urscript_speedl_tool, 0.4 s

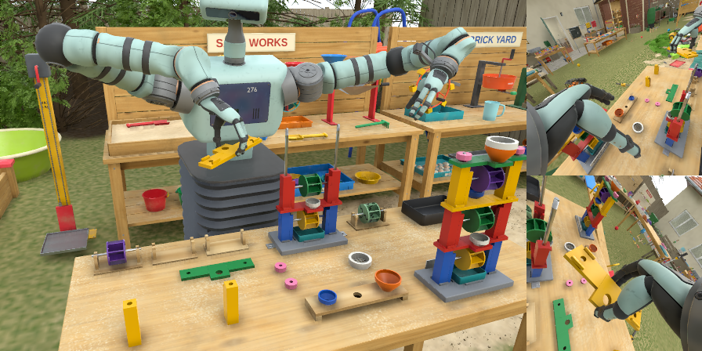R -75 275 872, 0 100 1, 82 0 -57, 51, tips 14 7 105, 18 71 105, 3 71 105. L 372 212 999, -49 87 10, 21 0 98, 81, tips 13 10 103, 18 -89 104, 3 -90 105. Base. Camera 594, 0 37 93, 100 -1 0

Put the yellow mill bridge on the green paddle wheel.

speedl(in_tool([0.097, 0.038, -0.075, 0.01, 0.01, 0.71]), a=5) # right
rq_move(140) # right
set_thumb([0.000, 0.000, 0.000]) # right
set_index([0.000, 0.000, 0.000]) # right
set_middle([0.000, 0.000, 0.000]) # right
speedl(in_tool([0.000, 0.000, 0.000, 0.00, 0.00, 0.00]), a=5) # left
rq_move(0) # left
set_thumb([0.000, 0.000, 0.000]) # left
set_index([0.000, 0.000, 0.000]) # left
set_middle([0.000, 0.000, 0.000]) # left
set_base([0.000, 0.000, 0.000])
